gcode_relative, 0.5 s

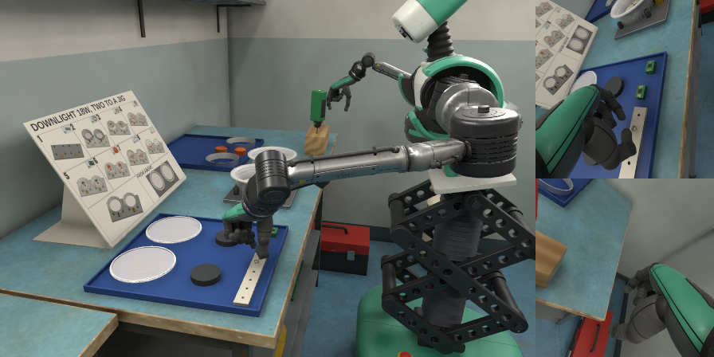R 383 -518 899, 1 -1 -100, 99 -17 1, 35, tips 15 13 125, 15 81 125, 6 43 74, -10 40 66, -22 39 59. L 447 536 817, -1 0 -100, -64 77 0, 6, tips 18 -32 107, 18 -62 108, 7 -43 74, -10 -41 66, -22 -39 59. Base. Camera 263 1178 1229, 22 -91 -36, -97 -24 0

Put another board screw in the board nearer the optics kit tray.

T1 G91 G1 X0.0 Y0.0 Z0.0 A0.0 B0.0 C0.0 S34.9
T2 G91 G1 X-0.4 Y-1.2 Z-10.1 A-0.2 B0.1 C0.0 S5.7
